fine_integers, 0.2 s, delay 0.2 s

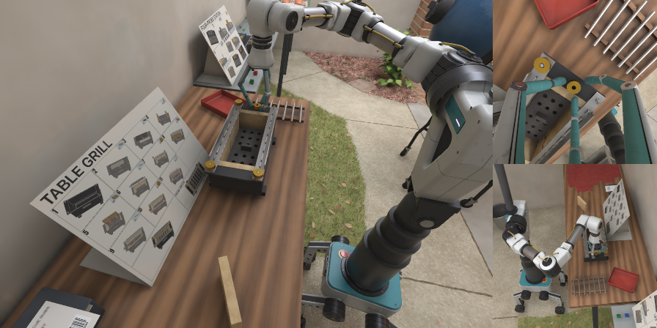R 576 -178 990, 0 0 -100, -97 -26 0, 42, tips 0 -26 199, 24 14 199, -24 14 199. Base. Camera 362 583 1462, 22 -68 -70, -94 -34 3
57554,-17802,98994,24855,-19144,-40,4229,0,-2630,19924,2450,1416,19898,-2431,1396,19939,0,0,0

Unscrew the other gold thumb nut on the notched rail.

56413,-14277,102979,22097,-22313,-80,3457,0,-2489,19971,2217,1305,19952,-2233,1307,19937,5,0,0
